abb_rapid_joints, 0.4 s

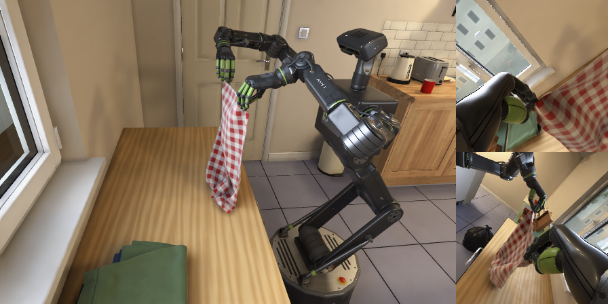R joints 129 37 -123 63 -4 77 108, 525 -153 1223, 2 38 -93, 4 92 38, 0, tips 14 56 118, 22 46 122, 3 59 127, -13 50 122, -28 52 109. L joints 109 43 -71 111 62 -87 60, 523 140 1223, 37 -3 -93, -92 9 -38, 0, tips 12 -52 119, 21 -54 125, 4 -58 126, -12 -50 122, -28 -52 109. Torso joints 397. Base. Camera 757 1021 1574, -18 -84 -51, -98 17 5
T_ROB_R: MoveAbsJ [129.4,37.3,-123.0,62.6,-4.5,76.6,107.8], vmax, fine, tool0;
T_ROB_R: g_MoveTo 0.0;
T_ROB_R: Set_thumb [13.6,55.7,117.7];
T_ROB_R: Set_index [22.4,46.4,122.1];
T_ROB_R: Set_middle [3.1,58.8,126.7];
T_ROB_R: Set_ring [-12.8,49.5,122.0];
T_ROB_R: Set_little [-28.0,51.6,109.1];
T_ROB_L: MoveAbsJ [108.9,43.4,-70.9,111.2,62.2,-86.6,59.8], vmax, fine, tool0;
T_ROB_L: g_MoveTo 0.0;
T_ROB_L: Set_thumb [11.8,-52.2,118.8];
T_ROB_L: Set_index [21.2,-53.7,125.0];
T_ROB_L: Set_middle [3.8,-58.3,126.0];
T_ROB_L: Set_ring [-12.5,-50.3,122.1];
T_ROB_L: Set_little [-27.6,-51.7,109.4];
Set_torso [397.3];
Set_base [0.0,0.0,0.0];

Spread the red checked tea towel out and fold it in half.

T_ROB_R: MoveAbsJ [129.3,37.0,-122.9,62.5,-4.5,76.6,107.9], vmax, fine, tool0;
T_ROB_R: Set_thumb [19.7,76.2,104.0];
T_ROB_R: Set_index [19.2,35.1,115.9];
T_ROB_R: Set_middle [4.8,42.6,118.5];
T_ROB_R: Set_ring [-12.8,50.1,122.0];
T_ROB_R: Set_little [-28.0,51.6,109.2];
T_ROB_L: MoveAbsJ [108.7,43.7,-70.8,111.1,62.2,-86.3,59.6], vmax, fine, tool0;
T_ROB_L: Set_thumb [20.3,-75.8,104.1];
T_ROB_L: Set_index [19.0,-33.6,114.5];
T_ROB_L: Set_middle [4.1,-45.9,119.8];
T_ROB_L: Set_ring [-12.5,-51.1,122.1];
T_ROB_L: Set_little [-27.5,-52.1,109.4];
Set_base [-58.7,-96.8,0.0];
